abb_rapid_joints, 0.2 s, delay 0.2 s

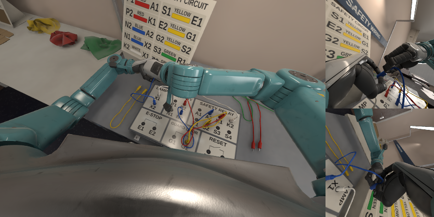R joints 76 15 -84 122 18 -77 30, 442 74 1016, 59 -3 -81, 37 90 23, 0, tips 18 36 106, 21 54 109, 6 44 65. L joints 40 27 -34 74 130 -74 -25, 442 65 994, -62 -75 -24, -66 66 -37, 2, tips 17 -34 106, 18 -57 107, 6 -44 63. Torso joints 320. Base. Camera 125 9 1354, 44 6 -90, 14 -99 0
T_ROB_R: MoveAbsJ [75.5,15.4,-84.0,122.4,17.9,-76.9,29.9], vmax, fine, tool0;
T_ROB_R: g_MoveTo 0.0;
T_ROB_R: Set_thumb [17.5,36.4,106.2];
T_ROB_R: Set_index [20.8,53.6,108.6];
T_ROB_R: Set_middle [6.3,43.7,64.5];
T_ROB_L: MoveAbsJ [40.0,26.9,-34.1,74.4,129.9,-74.4,-24.6], vmax, fine, tool0;
T_ROB_L: g_MoveTo 1.7;
T_ROB_L: Set_thumb [17.4,-34.2,106.3];
T_ROB_L: Set_index [18.5,-57.3,107.2];
T_ROB_L: Set_middle [6.4,-44.4,63.3];
Set_torso [319.9];
Set_base [0.0,0.0,0.0];

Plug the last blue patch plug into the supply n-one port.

T_ROB_R: Set_thumb [18.4,46.3,100.3];
T_ROB_R: Set_index [20.8,42.6,101.4];
T_ROB_R: Set_middle [6.3,44.7,62.5];
T_ROB_L: MoveAbsJ [40.1,26.9,-34.1,74.3,129.9,-74.5,-24.5], vmax, fine, tool0;
T_ROB_L: g_MoveTo 6.3;
T_ROB_L: Set_thumb [17.2,-30.4,106.4];
T_ROB_L: Set_index [18.4,-59.9,107.4];
T_ROB_L: Set_middle [6.4,-44.5,63.3];
